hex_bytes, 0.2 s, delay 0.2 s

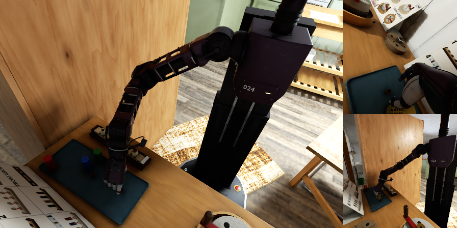R -119 679 342, -4 100 1, -4 1 -100, 26, tips 13 13 105, 13 66 105, 6 36 62, -9 34 55, -19 34 49. Base. Camera 739, 6 69 72, 100 -8 0

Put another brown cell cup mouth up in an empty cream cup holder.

8028008138087E97D7AD2800800800800800800800800800800800800800800800800800800
